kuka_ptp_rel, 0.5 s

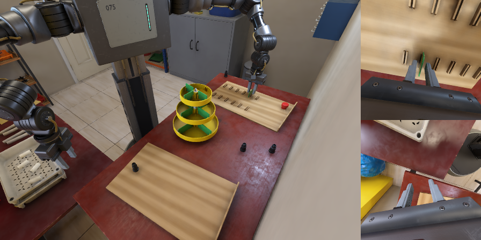R joints 93 63 -119 121 -66 -12 -88, 385 -405 140, 0 0 -100, -81 59 0, 40. L joints 78 79 -122 94 -46 -5 32, 331 596 42, 0 0 -100, -95 -31 0, 22. Torso joints 791. Base. Camera 938 -217 679, -65 34 -68, 50 87 -5

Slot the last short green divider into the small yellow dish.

L: PTP_REL {A1 -0.05, A2 -0.04, A3 -0.06, A4 0.02, A5 0.03, A6 -0.01, A7 0.04}
L: GRIP(0.0)
